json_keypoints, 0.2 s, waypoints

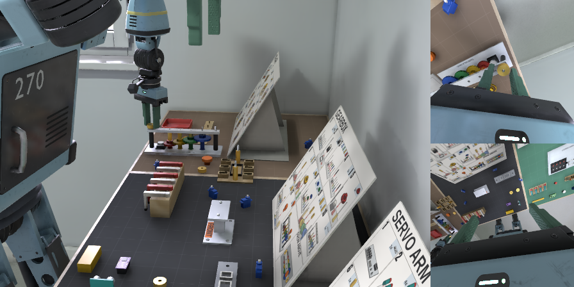R 430 -43 478, 0 0 -100, 0 -100 0, 110. L 87 581 95, 0 1 -100, -87 50 1, 34. Base. Camera 650 -871 600, -22 91 -35, 97 24 0
{"right": {"points": [430.1, -42.5, 598.4, 430.0, 22.5, 478.3, 430.1, -107.5, 478.4]}, "left": {"points": [87.1, 579.3, 214.6, 63.4, 594.2, 94.8, 110.6, 567.2, 94.4]}, "base": [0.0, 0.0, 0.000]}

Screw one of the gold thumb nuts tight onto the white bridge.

{"right": {"points": [429.9, -42.5, 598.3, 429.9, 22.5, 478.3, 429.9, -107.5, 478.3]}, "left": {"points": [86.3, 579.6, 214.6, 59.1, 583.2, 94.7, 113.4, 579.2, 94.6]}}
